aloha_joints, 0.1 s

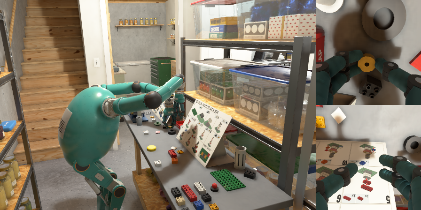R joints 113 103 -68 107 110 -100 -50, 442 -392 183, 0 1 -100, 12 99 1, 30, tips 0 -24 146, 12 23 147, -12 23 146. L joints 128 5 -88 52 -75 82 -110, 493 -187 33, 0 0 -100, -100 4 0, 16, tips 0 17 145, 12 -16 146, -12 -16 147. Torso joints 383. Base. Camera -397 -1631 683, 47 84 -27, 87 -49 -3
[2.235, 0.091, -1.537, 0.900, -1.315, 1.438, -1.924, 0.13, 0.000, 0.017, 0.145, 0.012, -0.016, 0.146, -0.012, -0.016, 0.147, 1.966, 1.792, -1.189, 1.863, 1.915, -1.740, -0.869, 0.24, 0.000, -0.024, 0.146, 0.012, 0.023, 0.147, -0.012, 0.023, 0.146, 0.383, 0.000, 0.000, 0.000]

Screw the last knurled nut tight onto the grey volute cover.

[2.259, 0.239, -1.537, 1.100, -1.288, 1.442, -1.861, 0.01, 0.000, 0.009, 0.143, 0.012, -0.011, 0.144, -0.012, -0.009, 0.145, 1.965, 1.791, -1.190, 1.864, 1.914, -1.739, -0.868, 0.24, 0.000, -0.024, 0.146, 0.012, 0.023, 0.147, -0.012, 0.023, 0.146, 0.383, 0.000, 0.000, 0.000]
